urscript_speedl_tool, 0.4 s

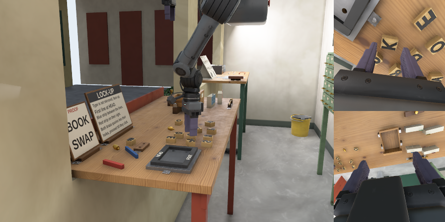R 19 -156 1873, 0 100 0, 29 0 96, 94. L 93 333 1180, 0 100 0, -25 0 97, 50. Base. Camera 395, 0 21 98, 100 1 0

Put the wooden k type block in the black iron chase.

speedl(in_tool([0.000, 0.000, 0.000, 0.00, 0.00, 0.00]), a=5) # right
rq_move(0) # right
speedl(in_tool([0.004, -0.003, 0.073, 0.01, -0.02, 0.03]), a=5) # left
rq_move(119) # left
set_base([0.000, 0.000, 0.000])
